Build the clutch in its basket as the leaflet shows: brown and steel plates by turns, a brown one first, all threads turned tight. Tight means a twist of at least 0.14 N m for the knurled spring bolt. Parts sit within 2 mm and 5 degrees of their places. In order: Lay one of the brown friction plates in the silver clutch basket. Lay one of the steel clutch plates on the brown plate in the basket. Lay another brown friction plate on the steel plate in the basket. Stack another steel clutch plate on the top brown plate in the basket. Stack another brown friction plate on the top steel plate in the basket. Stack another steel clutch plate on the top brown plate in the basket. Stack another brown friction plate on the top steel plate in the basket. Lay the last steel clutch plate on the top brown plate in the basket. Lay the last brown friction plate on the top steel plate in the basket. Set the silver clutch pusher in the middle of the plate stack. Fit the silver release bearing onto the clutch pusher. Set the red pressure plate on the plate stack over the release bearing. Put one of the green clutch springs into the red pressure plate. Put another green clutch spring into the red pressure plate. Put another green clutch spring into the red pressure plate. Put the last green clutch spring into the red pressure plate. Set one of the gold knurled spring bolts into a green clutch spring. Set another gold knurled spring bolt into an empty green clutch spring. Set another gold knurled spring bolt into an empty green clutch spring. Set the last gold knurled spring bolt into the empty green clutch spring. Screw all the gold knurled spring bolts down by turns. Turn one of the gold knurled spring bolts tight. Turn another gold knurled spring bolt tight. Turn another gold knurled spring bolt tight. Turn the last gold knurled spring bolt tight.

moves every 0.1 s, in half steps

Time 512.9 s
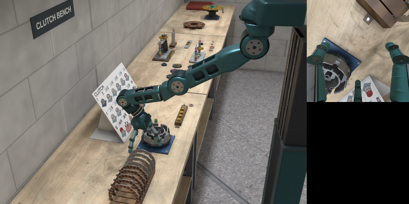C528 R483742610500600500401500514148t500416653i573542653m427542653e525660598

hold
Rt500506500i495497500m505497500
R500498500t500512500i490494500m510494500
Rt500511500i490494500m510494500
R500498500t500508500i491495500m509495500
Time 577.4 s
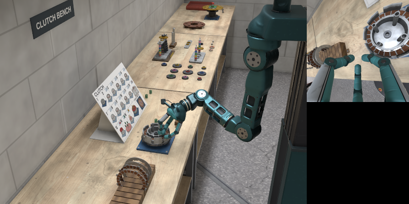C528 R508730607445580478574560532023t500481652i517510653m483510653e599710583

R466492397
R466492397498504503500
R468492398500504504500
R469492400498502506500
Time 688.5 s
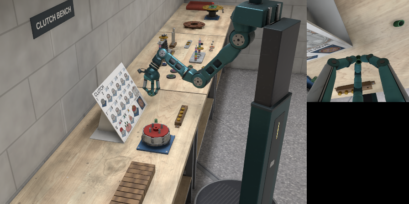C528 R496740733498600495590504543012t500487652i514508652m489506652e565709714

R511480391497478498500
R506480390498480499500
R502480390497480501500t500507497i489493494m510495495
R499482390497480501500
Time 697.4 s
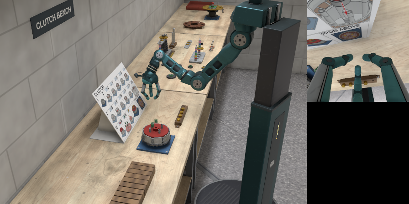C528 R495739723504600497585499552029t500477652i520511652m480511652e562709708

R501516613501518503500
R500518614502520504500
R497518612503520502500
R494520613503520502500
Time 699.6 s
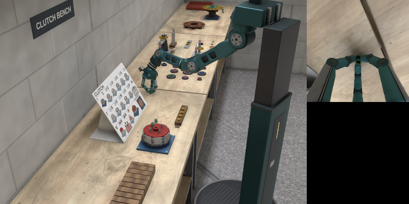C528 R493754772500600500597500524017t500484652i515508653m485508652e559694732

Rt500501500i499500500m501500500
Rt500503498i495497497m505497497
Rt500506497i491495495m509495495
Rt500508496i489494494m511494494
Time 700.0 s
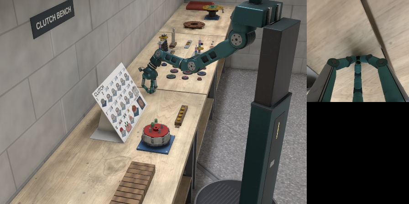C528 R493754772500600500597500524013t500486652i513507652m487508652e559694732

hold
hold
R500480496500498500500
R500462486500496500500
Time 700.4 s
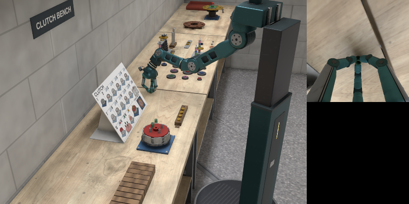C528 R493752772500600500597500525012t500487652i513507652m487507652e559694732

R500460452498488499500
R503472414497482498500
R505480392497476498500
R507484386498474496500
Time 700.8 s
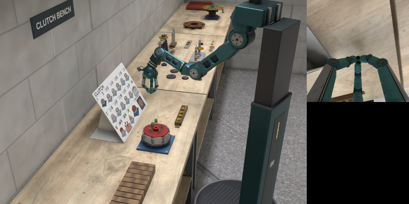C528 R494746755501600499593500538012t500487652i513507652m487507652e561701725

R509486387498474496500
R510486388497476498500
R511484391498476499500
R510482388498476499500
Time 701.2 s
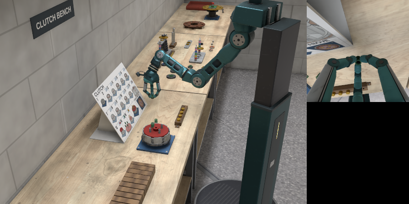C528 R496743732502600499585499553012t500487652i513507652m487507652e563708713

R510480388498476499500
R510480388498476499500
R511478391498476499500
R511476391498476499500
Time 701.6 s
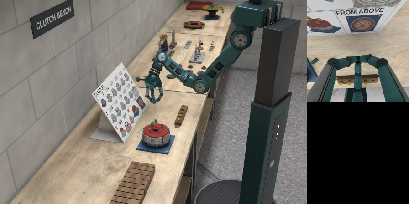C528 R499739709503600499574499567012t500487652i513507652m487507652e565712704

R511474391500476500500
R512476389500474500500
R510474388500474500500
R509472389499476502500
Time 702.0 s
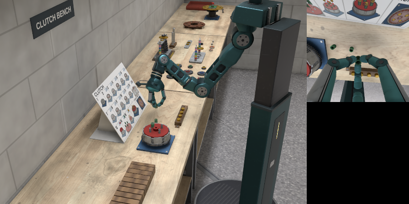C528 R501733686503600500561498579012t500487652i513507652m487507652e564713694

R508472391499476502500
R510474392499476502500
R511474391499476502500
R512474389499476502500
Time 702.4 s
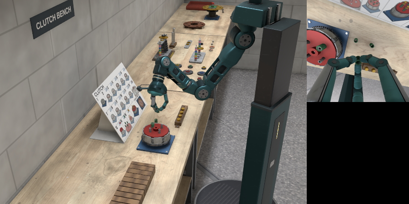C528 R503728663501600500547499588012t500487652i513507652m487507652e562712684

R514474390499476502500
R515474391499476502500
R515480398499478502500
R514488412499480502500
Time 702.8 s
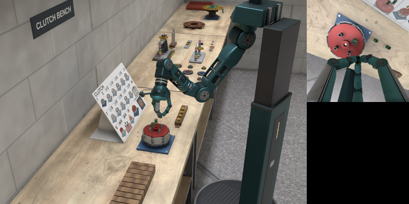C528 R506723642500600501532499595012t500487652i513507652m487507652e560709674

R510508444498488499500
R503524476498494499500
R502522497
hold
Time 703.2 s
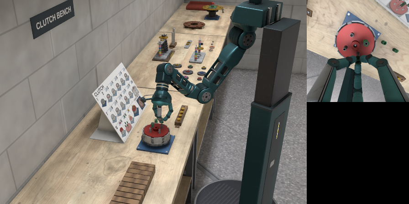C528 R507727636500600500527500596012t500487652i513507652m487507652e561710670

hold
hold
hold
hold
hold
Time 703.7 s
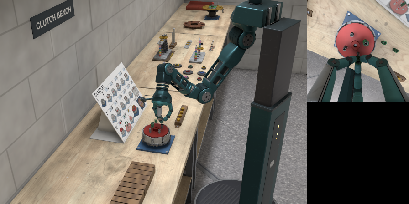C528 R507727636500600500527500596012t500487652i513507652m487507652e561710671

R498506499
R497512498
R499516497
R500514500
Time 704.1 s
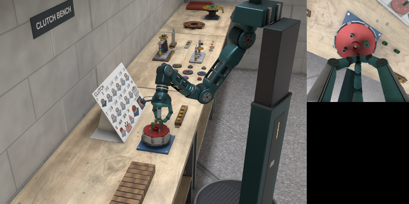C528 R507729636500600500528500596012t500487652i513507652m487507652e562710671

R500510500
hold
R500500500
hold
hold
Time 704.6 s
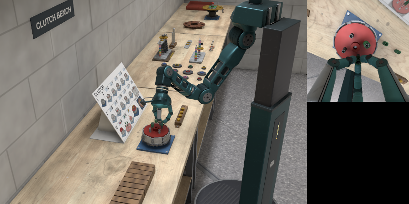C528 R507730636500600500528500596012t500487652i513507652m487507652e562711671

R500508500
R500518500
R500522500
R500518500
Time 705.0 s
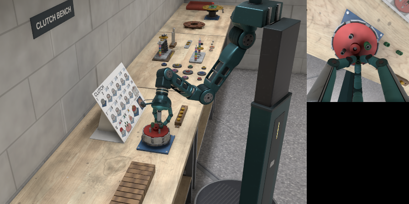C528 R507733636500600500528500596012t500487652i513507652m487507652e564712671

R500510500
hold
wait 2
Rt500503498i494497497m505497497
R500498500t500501500i499500500m501500500
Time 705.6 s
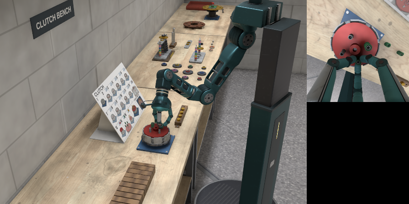C528 R507734636500600500528500596013t500486652i513507652m487508652e564712672

R500496500t500499500i501500500m499500500
R500494500t500498500i501501500m499501500
R500488500t500498500i502501500m498501500
R499482502t500497500i502501500m498501500
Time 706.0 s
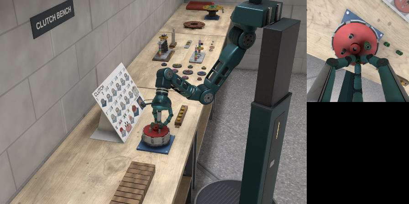C528 R507732636500600500527500596017t500484652i515509653m485509652e564712671

R499486502t500493500i505503500m495503500
hold
hold
Rt500498500i502501500
hold
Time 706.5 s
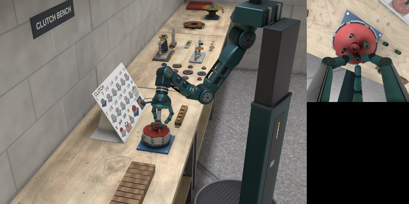C528 R507731636500600500527500596029t500477652i520511653m480511652e563711671

R500492500e500492500
R500480500e500480500
R500464500e500466500
R500452500e498458499
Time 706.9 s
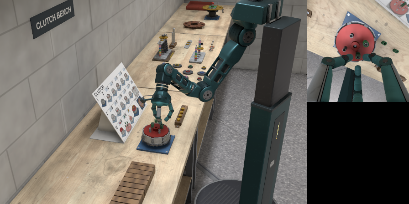C528 R507727636500600500528500596030t500477652i520512653m480511652e563707671

R500448500e497454498
R500450500e498454499
R500454500e500456500
R500456500e500456500
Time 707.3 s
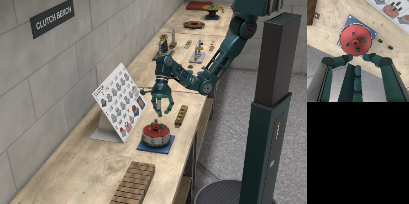C528 R507716636500600500528500596030t500477652i520512653m480511652e562698671

R500458500e502458501
R500458500e502458501
R500458500e502458501
R500458500e502458501
